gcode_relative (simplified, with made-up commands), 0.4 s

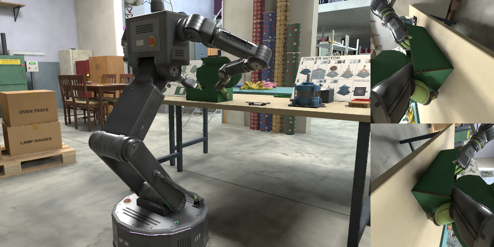R 474 -109 805, 68 -11 -72, 10 99 -5, 8, tips 15 35 124, 21 58 124, 4 58 125, -13 56 122, -28 57 109. L 484 125 800, 64 5 -77, -2 100 5, 12, tips 13 -29 124, 21 -55 125, 4 -57 124, -12 -58 121, -28 -56 109. Base. Camera -1024 -1040 968, 75 63 -18, 64 -77 -1

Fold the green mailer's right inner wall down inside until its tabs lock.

T1 G91 G1 X0.2 Y0.3 Z-0.1 A0.0 B0.0 C0.0 S0.0
T2 G91 G1 X-3.6 Y-1.0 Z7.1 A0.0 B3.0 C-1.1 S58.6
T2 M100 (thumb) 1.2 10.3 0.2
T2 M100 (index) -0.1 -24.2 -2.2
T2 M100 (middle) 0.0 -16.0 0.9
T2 M100 (ring) -0.1 -14.1 0.2
T2 M100 (little) 0.3 -15.9 -0.1
